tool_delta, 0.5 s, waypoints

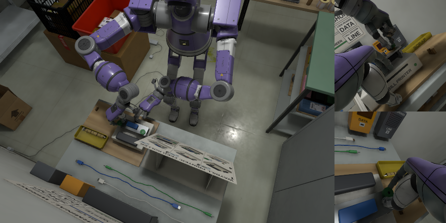R -304 977 439, 1 100 -1, -93 0 -38, 11, tips 15 28 124, 15 65 125, 6 45 63, -10 43 56. L -199 1034 497, -36 85 -38, 59 52 62, 60, tips 15 -10 124, 24 -85 125, 6 -85 125, -10 -40 66. Base. Camera 1086, -5 89 45, 100 6 0

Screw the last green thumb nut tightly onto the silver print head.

R500500500500499479499t500499500i500500500r500500501 L500500500500500500499t500500500i500500500m500500500r500500500 B500500500
